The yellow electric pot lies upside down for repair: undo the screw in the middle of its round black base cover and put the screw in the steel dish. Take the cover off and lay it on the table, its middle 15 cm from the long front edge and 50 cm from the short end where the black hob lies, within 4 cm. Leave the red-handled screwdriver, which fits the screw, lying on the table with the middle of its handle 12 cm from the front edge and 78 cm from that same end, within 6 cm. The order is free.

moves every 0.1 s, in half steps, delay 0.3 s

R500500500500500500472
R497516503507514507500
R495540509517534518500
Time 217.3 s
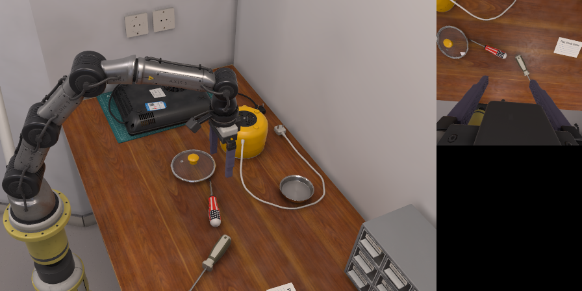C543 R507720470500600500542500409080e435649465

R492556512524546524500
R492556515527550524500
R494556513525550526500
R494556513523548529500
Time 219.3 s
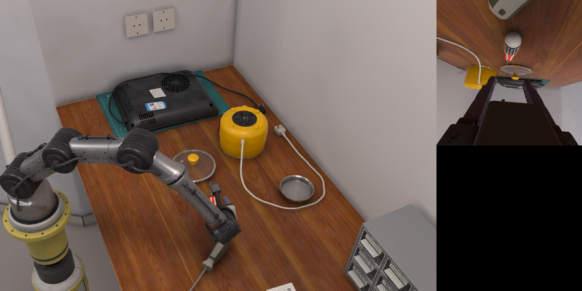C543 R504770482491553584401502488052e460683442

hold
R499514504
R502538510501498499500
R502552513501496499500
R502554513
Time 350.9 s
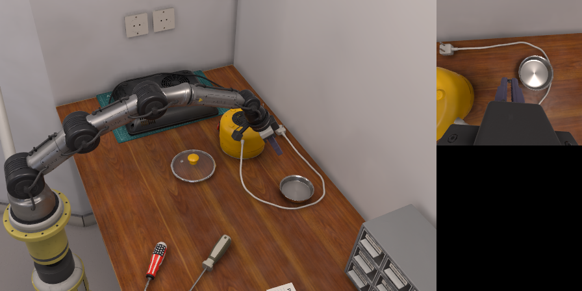C543 R557765526547587512525500403007e461689494

R529524456
R511508485
hold
hold
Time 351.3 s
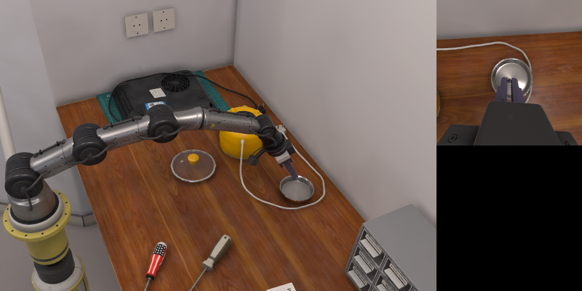C543 R568773510547588512525500403007e469700485

R499524501
R500546503
R501554501
R501546501
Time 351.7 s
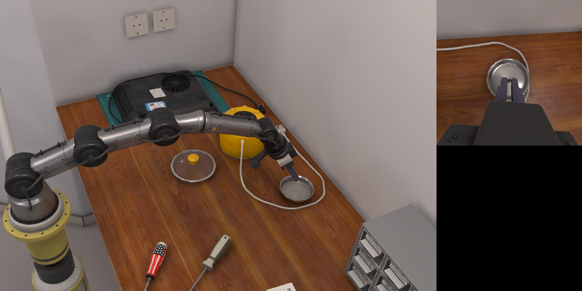C543 R568774510547587512525500403007e470702484

R500538500
R500526500
R500512500
R500504500
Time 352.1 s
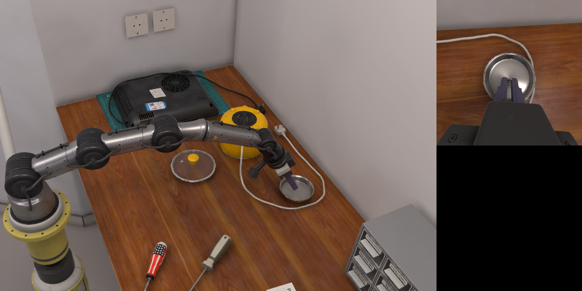C543 R568785510547587512525500403007e471708485

hold
hold
R500500500500500500517
hold
hold
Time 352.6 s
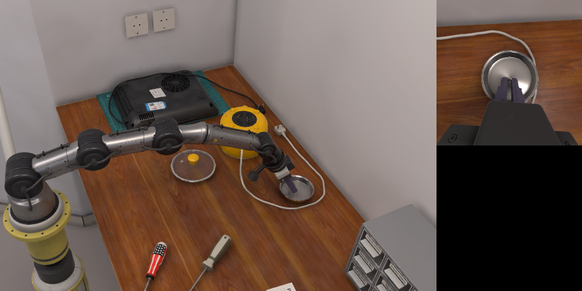C543 R568787510547587512525500403007e471710485

hold
hold
hold
hold
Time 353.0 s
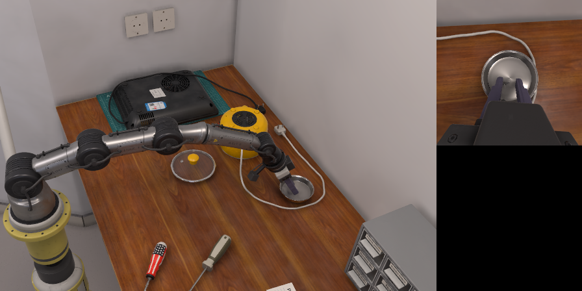C543 R568787510547587512525500403024e471710485

hold
hold
hold
hold
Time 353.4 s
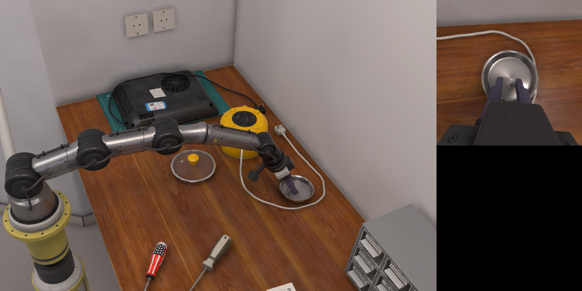C543 R568787510547587512525500403024e471710485

hold
hold
hold
hold
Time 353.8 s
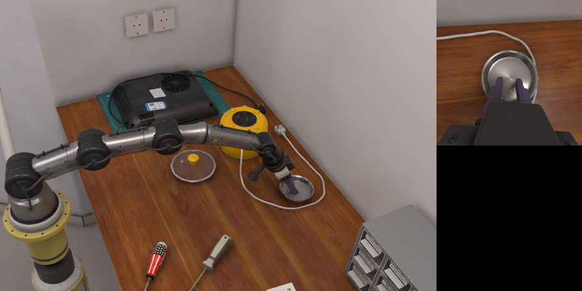C543 R568787510547587512525500403024e471710485

hold
hold
hold
hold
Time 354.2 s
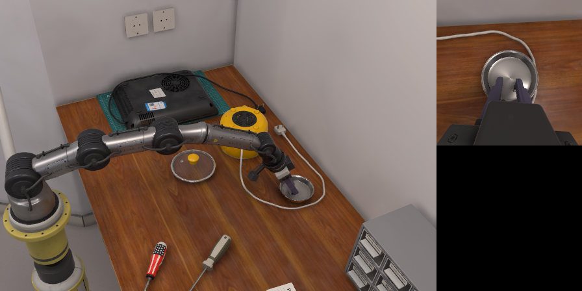C543 R568787510547587512525500403024e471710485

hold
hold
hold
hold
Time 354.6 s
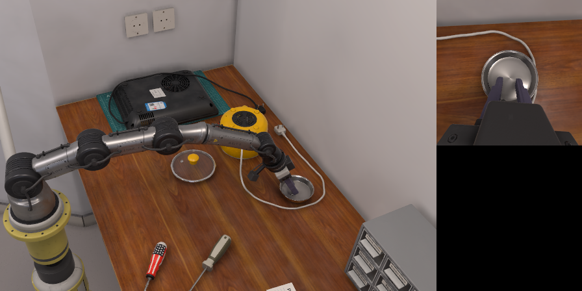C543 R568787510547587512525500403024e471710485

hold
hold
hold
hold
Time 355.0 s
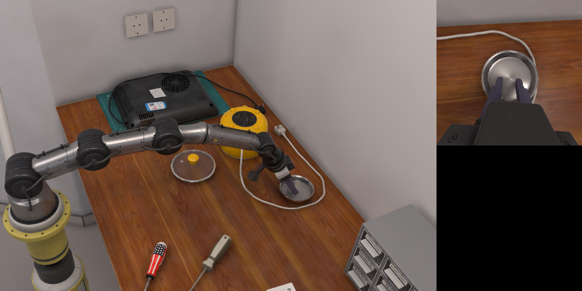C543 R568787510547587512525500403024e471710485

hold
hold
hold
R499458501500500500528
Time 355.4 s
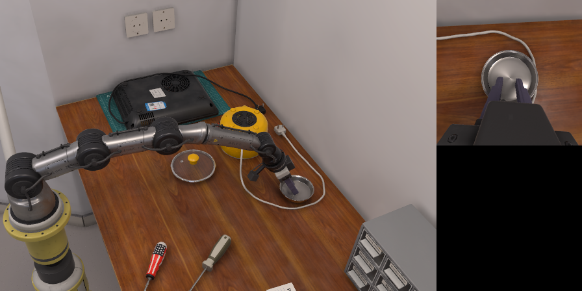C543 R568787510547587512525500403024e471710485

R494418500497498500500
R477416490488492508500
R451448477476484521500
R435464468469478529500
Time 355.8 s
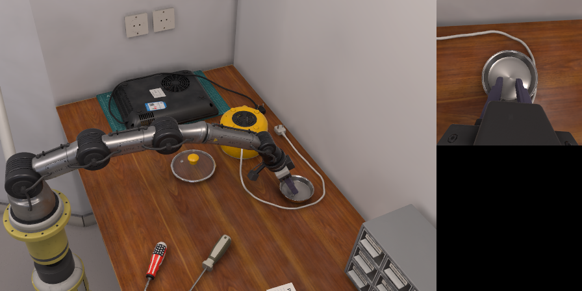C543 R568784510547587512525500403024e471708485

R420476460462474533500
R416480456459474536500
R413480457460474539500
R411478455461476540500
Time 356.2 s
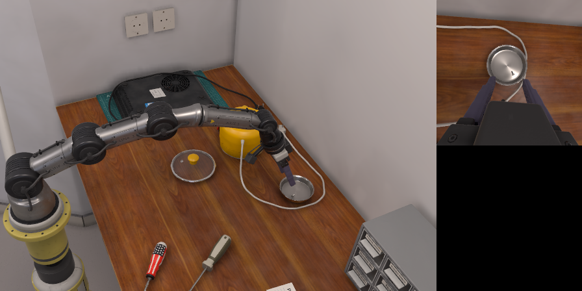C543 R559770506535594503536489408052e468697485

R414480452461476540500
R422490443461478543500
R430502432463482544500
R438514420463484544500
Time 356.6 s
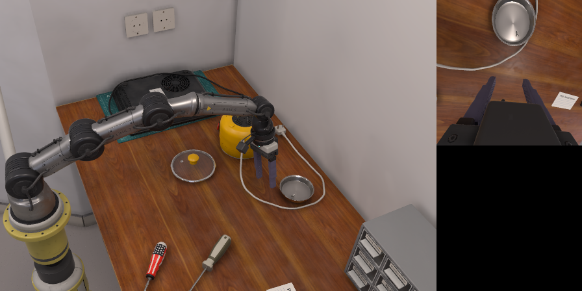C543 R540766496510597479558477422052e466692488

R443522414461484546500
R443522414463488547500
R443520414464490549500
R444518412464492549500
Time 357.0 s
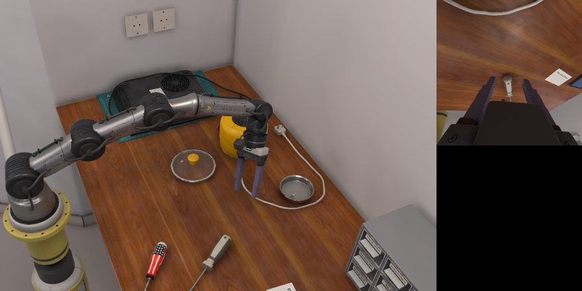C543 R525765482486587453576479438052e466695489

R449518419467496546500
R469510451479498527500
R489504485
hold
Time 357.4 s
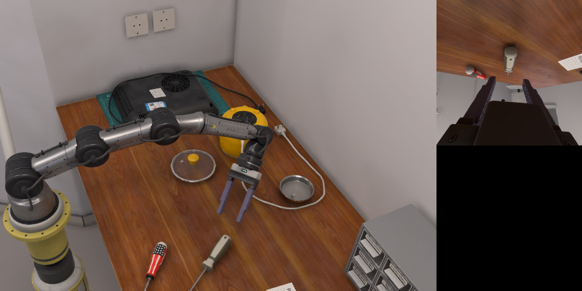C543 R513770463463561430586494449052e470706487

R500500500500500500500
R500504500
R500524494
R498544487500502500500
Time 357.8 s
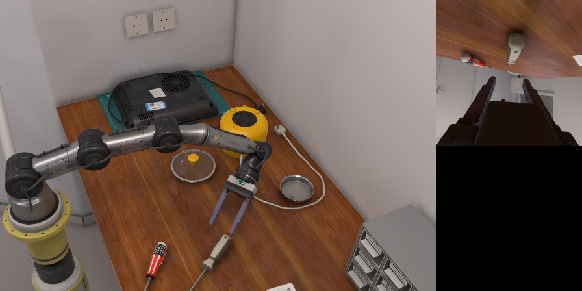C543 R509771457457550425587499450052e471710486

R498552485
R496550486500502500500
R497546489
R498540490
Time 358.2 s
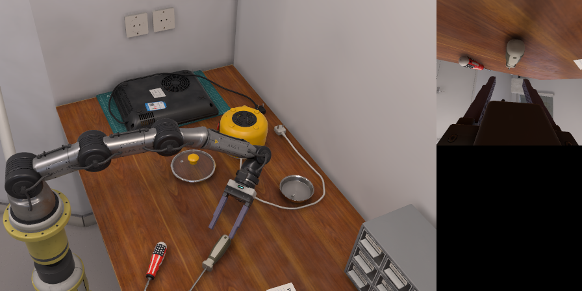C543 R508776455457550425587500450052e472713485

R497534492
R497528495
R499516499
hold
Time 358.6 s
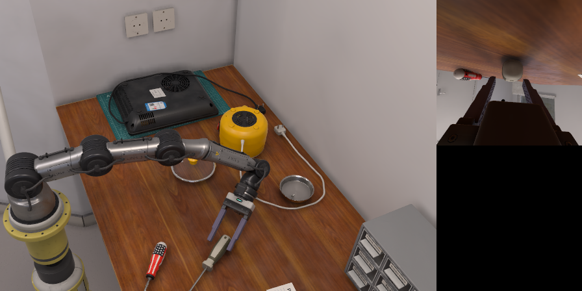C543 R508786453456549425586500449052e473720484

R500500500
hold
R500500500500500500460
R500500500500500500460
R500500500500500500460
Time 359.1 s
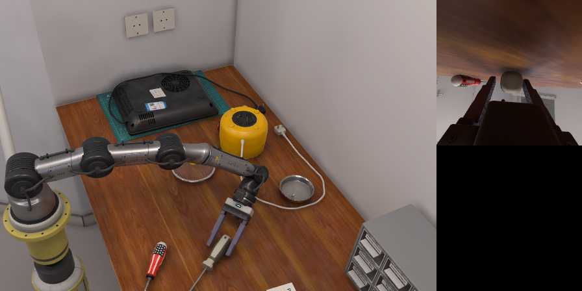C543 R507790452456550425586500449052e473723484

R500500500500500500464
hold
hold
R500472500
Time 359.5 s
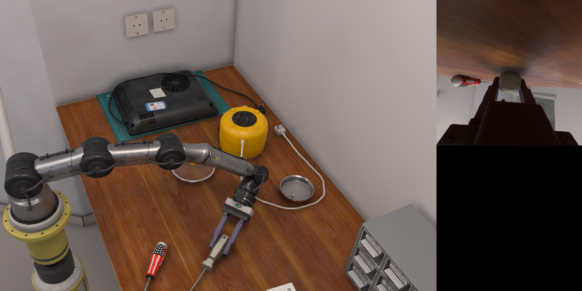C543 R507790452456550425586500449033e473723484

R500440503
R500418503
R500412503499500499500
R502406513498502493500
R503406527499502483500
